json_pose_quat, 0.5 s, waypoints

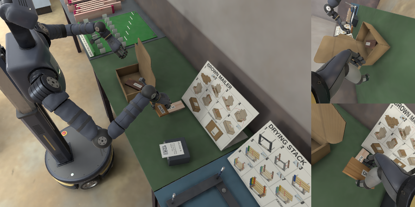R 583 -296 909, -13 10 -99, 98 14 -11, 54, tips 15 13 125, 21 82 126, 4 82 125, -13 82 121, -27 78 110. L 516 190 929, 50 -1 -87, -5 100 -3, 37, tips 15 -21 124, 21 -72 125, 4 -73 125, -13 -73 122, -27 -75 109. Base. Camera 261 -1010 1933, 24 57 -79, 92 -39 0
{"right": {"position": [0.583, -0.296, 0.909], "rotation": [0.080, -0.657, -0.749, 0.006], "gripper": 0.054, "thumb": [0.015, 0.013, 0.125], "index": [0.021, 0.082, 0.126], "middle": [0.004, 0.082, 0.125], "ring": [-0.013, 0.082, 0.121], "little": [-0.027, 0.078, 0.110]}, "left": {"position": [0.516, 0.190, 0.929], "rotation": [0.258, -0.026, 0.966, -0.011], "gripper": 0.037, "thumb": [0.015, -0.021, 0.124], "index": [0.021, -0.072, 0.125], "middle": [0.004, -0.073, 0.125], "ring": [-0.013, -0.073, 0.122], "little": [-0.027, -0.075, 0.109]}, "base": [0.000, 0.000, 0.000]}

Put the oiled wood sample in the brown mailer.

{"right": {"position": [0.530, -0.113, 0.930], "rotation": [0.074, -0.641, -0.764, 0.019], "gripper": 0.039, "thumb": [0.016, 0.036, 0.121], "index": [0.021, 0.069, 0.124], "middle": [0.004, 0.074, 0.124], "ring": [-0.012, 0.079, 0.122], "little": [-0.027, 0.077, 0.110]}, "left": {"ring": [-0.013, -0.074, 0.122]}}
